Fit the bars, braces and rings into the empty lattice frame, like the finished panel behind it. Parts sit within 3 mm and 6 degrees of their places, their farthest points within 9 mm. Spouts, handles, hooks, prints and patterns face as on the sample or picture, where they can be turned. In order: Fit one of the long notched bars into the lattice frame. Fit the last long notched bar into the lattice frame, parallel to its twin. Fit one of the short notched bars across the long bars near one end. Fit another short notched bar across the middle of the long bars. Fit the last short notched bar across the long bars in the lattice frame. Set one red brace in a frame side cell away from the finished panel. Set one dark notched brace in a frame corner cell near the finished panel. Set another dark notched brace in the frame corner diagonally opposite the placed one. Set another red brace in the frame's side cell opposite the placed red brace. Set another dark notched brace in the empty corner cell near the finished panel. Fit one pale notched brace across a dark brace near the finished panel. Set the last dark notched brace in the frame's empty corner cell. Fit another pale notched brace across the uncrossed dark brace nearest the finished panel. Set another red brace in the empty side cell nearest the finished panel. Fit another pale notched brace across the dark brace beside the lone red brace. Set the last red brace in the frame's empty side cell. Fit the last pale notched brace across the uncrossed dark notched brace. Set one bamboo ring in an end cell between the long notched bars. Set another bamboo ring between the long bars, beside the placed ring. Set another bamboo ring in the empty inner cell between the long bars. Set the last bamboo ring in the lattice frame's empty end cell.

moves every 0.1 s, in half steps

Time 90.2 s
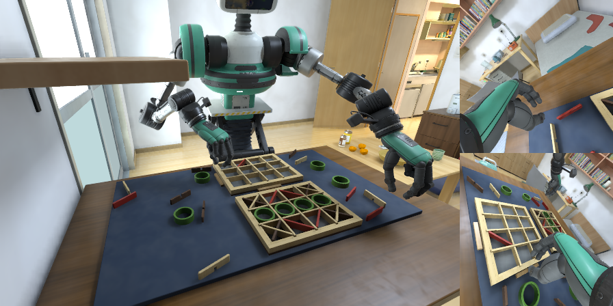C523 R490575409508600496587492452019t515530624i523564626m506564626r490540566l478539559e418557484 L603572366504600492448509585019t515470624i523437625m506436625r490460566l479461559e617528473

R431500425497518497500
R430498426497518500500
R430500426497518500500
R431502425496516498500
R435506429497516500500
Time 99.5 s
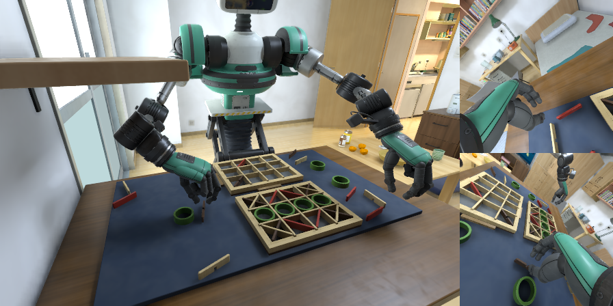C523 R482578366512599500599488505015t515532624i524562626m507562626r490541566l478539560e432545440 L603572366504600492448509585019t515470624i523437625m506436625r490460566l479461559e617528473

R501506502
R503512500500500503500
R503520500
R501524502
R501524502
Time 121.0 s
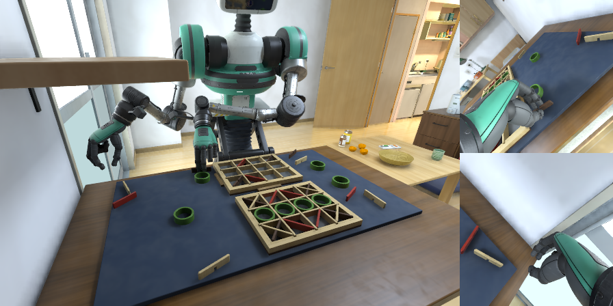C523 R405574406493600495421491440019t515530624i524564625m506564626r490540566l479540559e434564502 L475585422502599488484512598003t515463624i524444626m506445625r490460566l479461559e555548463

Lt500499500i500504500m500503500
Lt500493497i499503498m500503498r500500499
Lt501485494i498506497m499505496r500500497l500500498
L500498500t502479491i498508496m499508495l501500497
L500490500r500500497
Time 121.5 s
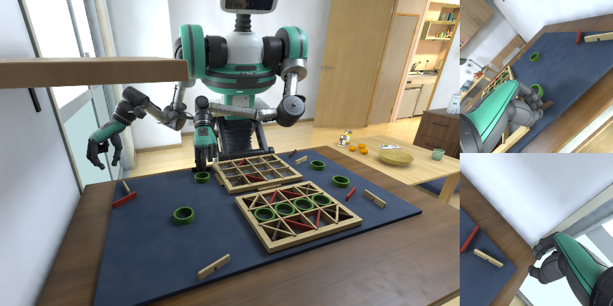C523 R405574406493600495421491440019t515530624i524564625m506564626r490540566l479540559e434564502 L475585422502599488484512598000t515461624i523446625m506446625r490460564l479461558e555548463

L500480500t502482493r500500497l501499497
L500470500i498509496
L503462500r500500497l500500498
L519460497499504498500r500500497l500500498
L543464494500510497500e548488482
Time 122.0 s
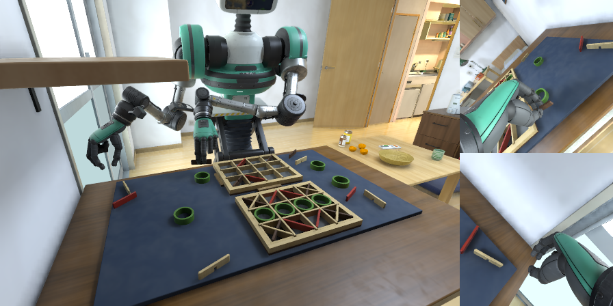C523 R404574406493600495421491440019t515530624i524564625m506564626r490540566l479540559e434564502 L477577422502599488486512598000t515461624i524447625m506446625r490460560l479460554e556546462

L576478489500518497500m499509496r500499497l500499498e587490484
L600490484500524497500e618492495
L610498483500526494500e630488508
L612498484500526494500r500499499l500499499e631480518
L610498486500526494500e629472528
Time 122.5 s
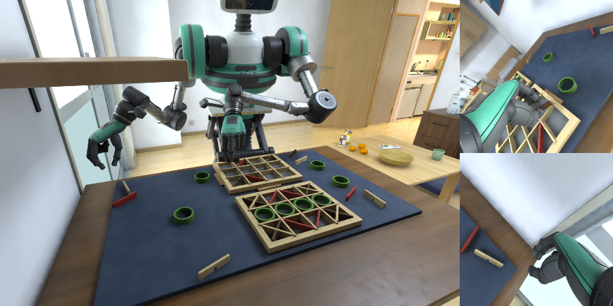C523 R405574406493600495421491440019t515530624i524564625m506564626r490540566l479540559e434564502 L502574418503599487507513599000t515461624i524447625m505446625r490459557l478459552e586542462

L612500484500526494500e625464539
L610500483499528496500r500499499e622456550
L610500483499528496500e614450560
L612502484499526496500e602448567
L609504484499524496500e589446571
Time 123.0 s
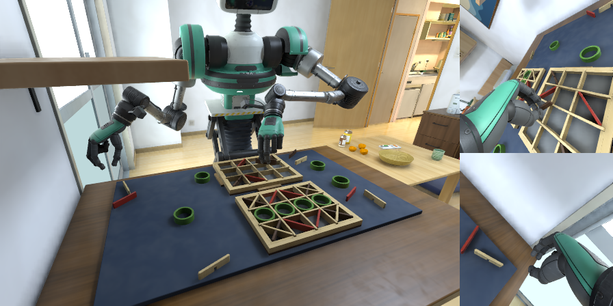C523 R405574406493600495421491440019t515530624i524564625m506564626r490540566l479540559e434564502 L531574414504599485532513594000t515461624i524447625m505446625r490458556l478459551e617531476

L586514488499520496500e563458559
L559518491499514498500
L530514495
L511504498500502500500
L500500500
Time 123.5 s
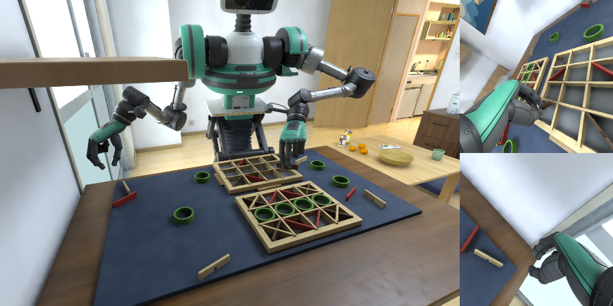C523 R405574406493600495421491440019t515530624i524564625m506564626r490540566l479540559e434564502 L545577412504599483543513589000t515461624i524447625m505446625r490458556l478459551e627524486

hold
hold
hold
L500506500503500495500
L498510501506500492500
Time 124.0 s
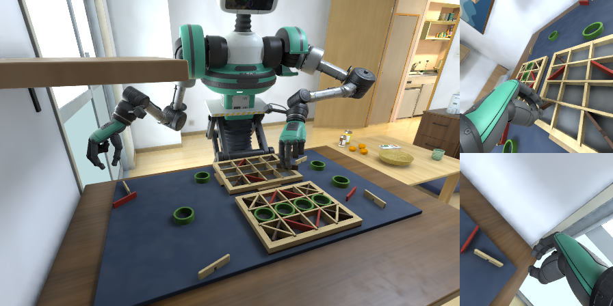C523 R405574406493600495421491440019t515530624i524564625m506564626r490540566l479540559e434564502 L545578412507599485543511590000t515461624i524447625m505446625r490458556l478459551e626524485

L497510500505498493500
L499510498
L497508500
L495504504501500502500
L497502503504500507500
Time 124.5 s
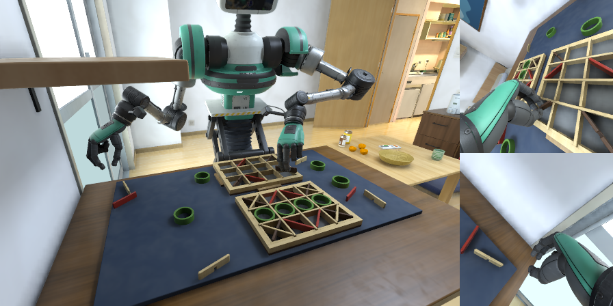C523 R405574406493600495421491440019t515530624i524564625m506564626r490540566l479540559e434564502 L544580413508599487542508590000t515461624i524447625m505446625r490458556l478459551e625526484

L502504499506500513500
L504508499506500513500
L504508499505500512500
L502506499
hold
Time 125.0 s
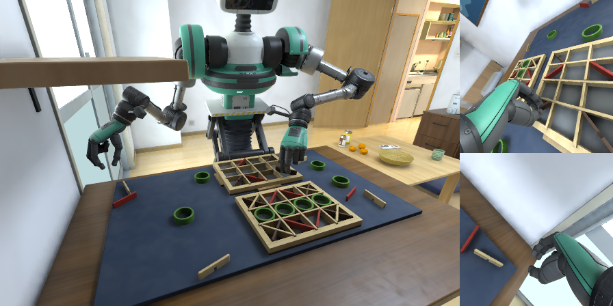C523 R405574406493600495421491440019t515530624i524564625m506564626r490540566l479540559e434564502 L545581412499600491541509591000t515461624i524447625m505446625r490458556l478459551e626525486

hold
hold
L500506500
L500512500
L500514500
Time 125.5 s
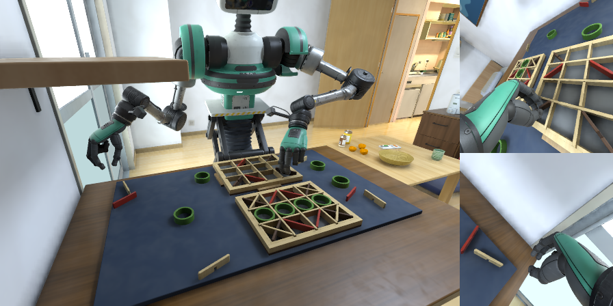C523 R405574406493600495421491440019t515530624i524564625m506564626r490540566l479540559e434564502 L545583412499600491542509591000t515461624i524447625m505446625r490458556l478459551e626526486

L501514502
L501516502
L500516503
L500512503
hold
Lt503482493m500509495
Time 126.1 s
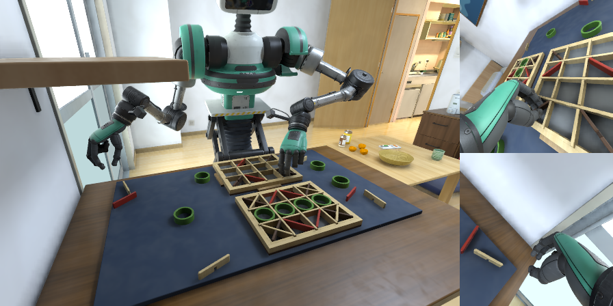C523 R405574406493600495421491440019t515530624i524564625m506564626r490540566l479540559e434564502 L545584412499600491542509591000t515460624i524447625m505446625r490458556l478459551e626526486

hold
L501508502t502487495i498507497m500507496
L500504500t501495499i499502499m500503499
L500498500t500501500i500499500m499500500
Lt500501500i500499500m500499500
Lt500502500i500498500m500498500
Lt500502500i500498500m500498500
Lt500503500i500497500m500497500
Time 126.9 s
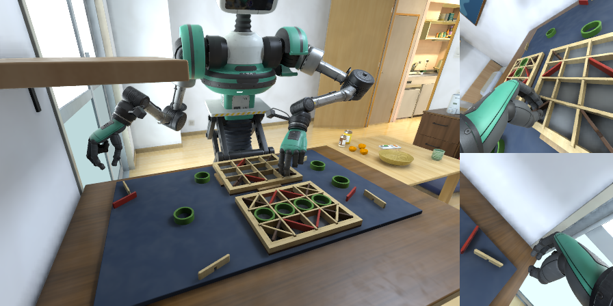C523 R405574406493600495421491440019t515530624i524564625m506564626r490540566l479540559e434564502 L545584412499600491542509591005t514464624i524444625m505444625r490458556l478459551e626526486

Lt500502500
Lt500501500
L499494498
L500474500m499499500
L503454497500502500500t500502500i500497500m500496500r500501502l500501501
L515454492500506500500t500504500i500495500m500495500r500503503l500501504
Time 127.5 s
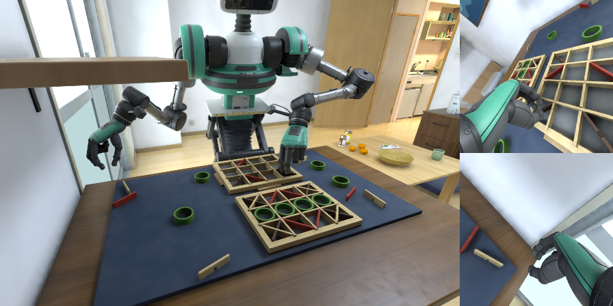C523 R405574406493600495421491440019t515530624i524564625m506564626r490540566l479540559e434564502 L545580412499600491542509591009t514465624i524442625m505441625r490458556l478459551e627524486

L528466483500514500500m501496500r500502506l500501503e517462504
L547482472502524499500t501503500r500501504l501501506
L565494462501530502500m501499500r500500503l501501504
L573500459501532502500r500500502l501501504
L575498458501534502500i500499500r500500502l500500502
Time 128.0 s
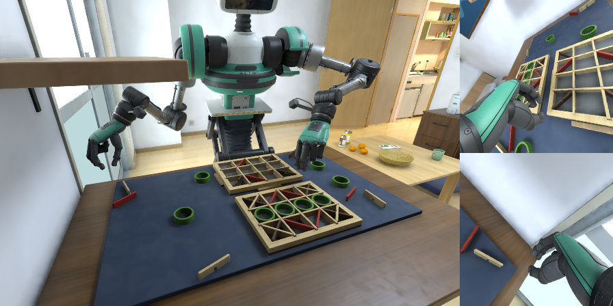C523 R405574406493600495421491440019t515530624i524564625m506564626r490540566l479540559e434564502 L558575405497600492560508579018t515469624i524437625m506436625r490460563l479461558e631515489

L572498458501534502500r500500502
L571498456500534503500r500500502l500500501
L569500458498534501500r500500502
L571500459500534500500
L571500459500534500500
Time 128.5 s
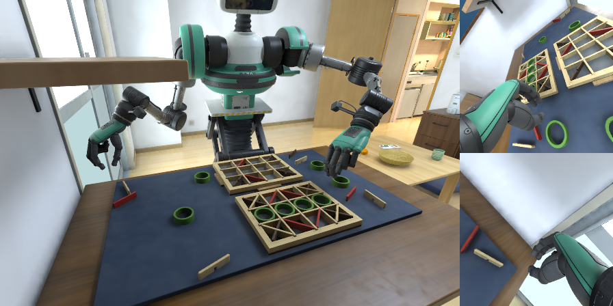C523 R405574406493600495421491440019t515530624i524564625m506564626r490540566l479540559e434564502 L578574393494600494582508557018t515470624i524436625m506436625r490460566l479461560e630514485

L571498459501536502500
L572500458500536500500
L569502458500532500500
L556510467500526500500
L538516477502518499500
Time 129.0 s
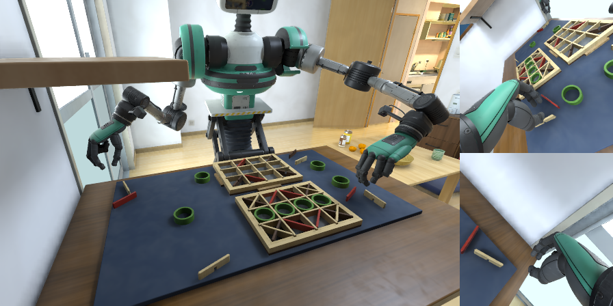C523 R405574406493600495421491440019t515530624i524564625m506564626r490540566l479540559e434564502 L595575383491600497595509531018t515470624i524436625m506436625r490460566l479461560e620517470

L520512490500508497500
hold
L503502500
hold
L500500500
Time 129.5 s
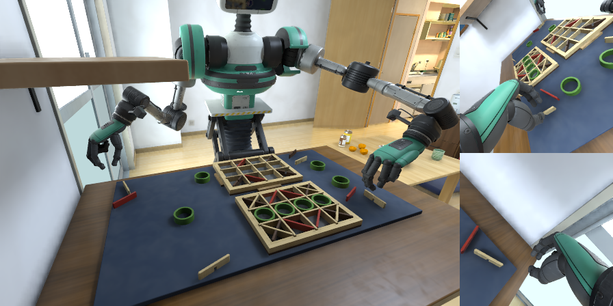C523 R405574406493600495421491440019t515530624i524564625m506564626r490540566l479540559e434564502 L598577382492600497596508527018t515470624i524436625m506436625r490460566l479461560e617517467

L500502500
L501510502
L500520503
L498524501
L500524500
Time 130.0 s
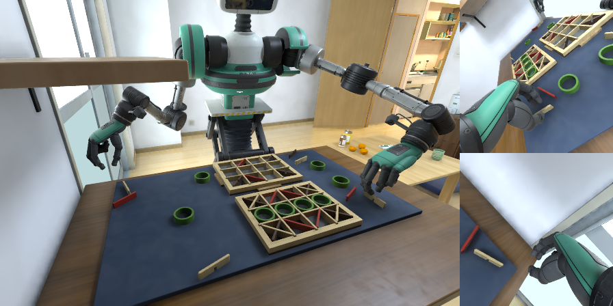C523 R405574406493600495421491440019t515530624i524564625m506564626r490540566l479540559e434564502 L598581382492600497596508527018t515470624i524436625m506436625r490460566l479461560e616519467

L500522500
L500518500t500499500i500501500m500502500
L500510500t500496500i500504500m500504500
Lm500504500
L500500500i500504500m500505500
